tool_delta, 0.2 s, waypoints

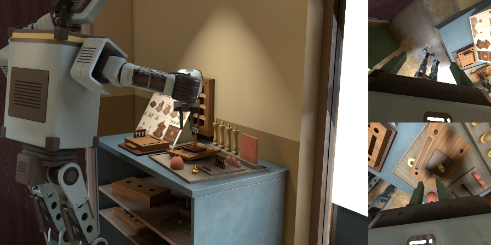R 12 457 2050, -1 100 1, 100 1 -10, 30. L -548 188 2415, 0 100 0, 99 0 -17, 110. Base. Camera 610, 0 21 98, 100 0 0

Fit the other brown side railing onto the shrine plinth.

R465539504500500484500 L500500500
